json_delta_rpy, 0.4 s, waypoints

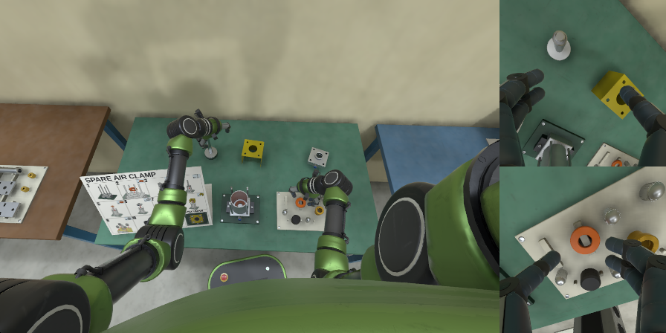R 365 -288 73, 0 0 -100, -55 -83 0, 52, tips 0 -35 146, 12 34 147, -12 34 147. L 639 25 216, 31 -10 -94, 30 -93 19, 88, tips 0 53 145, 12 -52 147, -12 -52 147. Base. Camera 95 -12 1001, 44 -8 -89, -19 -98 0

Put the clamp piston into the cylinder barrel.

{"right": {"position": {"x": -0.1, "y": 0.0, "z": -0.2}, "thumb": {"thumb_x": 0.0, "thumb_y": -0.3, "thumb_z": 0.0}, "index": {"index_x": 0.0, "index_y": -0.2, "index_z": 0.2}, "middle": {"middle_x": 0.0, "middle_y": -0.2, "middle_z": 0.2}}, "left": {"position": {"x": 51.3, "y": 38.6, "z": -6.9}, "rotation": {"roll": 5.7, "pitch": 18.3, "yaw": 10.8}, "thumb": {"thumb_x": 0.0, "thumb_y": 1.1, "thumb_z": -0.1}, "index": {"index_x": 0.0, "index_y": -0.4, "index_z": 0.0}, "middle": {"middle_x": 0.0, "middle_y": -0.4, "middle_z": 0.0}}, "base": {"forward": -0.1, "left": 0.0, "turn_left": 0.0}}
